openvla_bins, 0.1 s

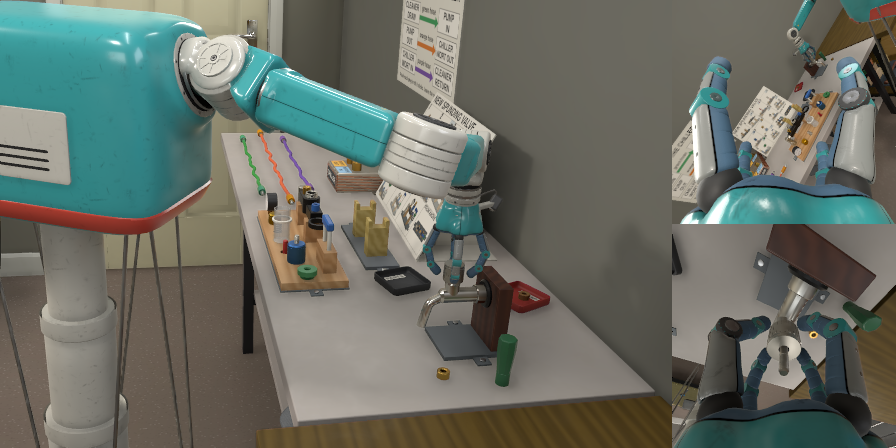R 204 78 1299, -4 93 37, -12 36 -92, 43, tips 0 -28 123, 28 0 123, 0 28 123, -28 0 123. L -484 -360 1603, 89 26 -37, -44 34 -83, 126, tips 0 73 123, 73 0 123, 0 -73 123, -73 0 123. Base. Camera 1561, 5 -93 -36

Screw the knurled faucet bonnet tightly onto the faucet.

128 128 128 130 90 113 87 128 128 128 128 128 128 128 128 128 128 128 128 128 128 128 128 128 128 255 128 128 128 128 128 128 128 128 128 128 128 128 128 128 128
